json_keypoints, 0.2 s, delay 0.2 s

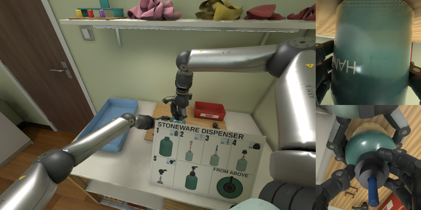R 548 -306 174, 0 0 -100, 100 -2 0, 39, tips 0 -25 144, 23 20 144, 0 32 147, -23 23 146. L 550 -306 88, -3 -90 -43, 100 -3 -1, 87, tips 0 56 145, 23 -49 147, 0 -49 147, -23 -48 146. Base. Head -20 38. Camera 137 -32 624, 74 -27 -62, -34 -94 0
{"right": {"points": [547.7, -305.3, 294.1, 518.1, -305.1, 174.1, 577.5, -306.2, 174.1], "thumb": [0.0, -24.8, 143.7], "index": [23.0, 19.5, 144.3], "middle": [0.0, 32.3, 146.7], "ring": [-23.0, 23.2, 145.6]}, "left": {"points": [553.7, -198.3, 139.5, 603.0, -308.2, 87.1, 496.2, -304.6, 88.2], "thumb": [0.0, 56.0, 144.9], "index": [23.0, -49.1, 146.5], "middle": [0.0, -48.6, 146.6], "ring": [-23.0, -47.9, 146.4]}, "base": [0.0, 0.0, 0.000], "head": [-0.350, 0.659]}

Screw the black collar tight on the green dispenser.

{"right": {"points": [548.3, -305.8, 294.2, 516.9, -307.0, 174.2, 579.2, -306.1, 174.1], "thumb": [0.0, -25.8, 143.6], "index": [23.0, 21.5, 144.4], "middle": [0.0, 34.3, 146.9], "ring": [-23.0, 25.2, 145.8]}, "left": {"points": [553.0, -197.4, 139.2, 595.1, -307.2, 87.2, 503.0, -304.1, 87.7], "thumb": [0.0, 20.6, 141.5], "index": [23.0, -29.0, 145.4], "middle": [0.0, -29.5, 145.5], "ring": [-23.0, -28.0, 144.7]}, "base": [-0.1, -0.1, 0.000], "head": [-0.347, 0.661]}
